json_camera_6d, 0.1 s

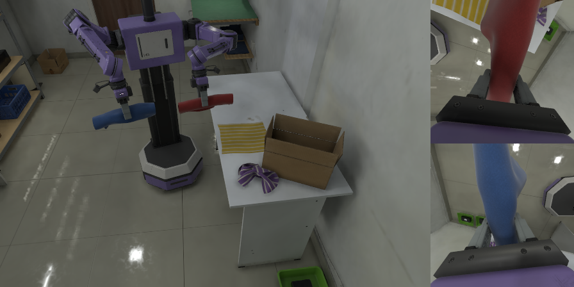R -388 -130 1241, 10 85 52, -41 -45 80, 50. L -57 -196 1337, 10 90 43, 30 39 -87, 50. Base. Camera 1102, -1 -73 -68
{"right": {"position": [-0.388, -0.130, 1.241], "rotation": [-0.908, 0.292, -0.300, -0.407, -0.446, 0.797], "gripper": 0.050}, "left": {"position": [-0.057, -0.196, 1.337], "rotation": [0.950, -0.217, 0.225, 0.296, 0.388, -0.873], "gripper": 0.050}, "base": [0.000, 0.000, 0.000]}

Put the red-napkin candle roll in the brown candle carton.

{"right": {"position": [-0.389, -0.132, 1.240], "rotation": [-0.908, 0.291, -0.301, -0.408, -0.446, 0.797], "gripper": 0.040}, "left": {"position": [-0.057, -0.198, 1.337], "rotation": [0.950, -0.217, 0.225, 0.295, 0.386, -0.874], "gripper": 0.040}, "base": [0.000, 0.000, -0.039]}
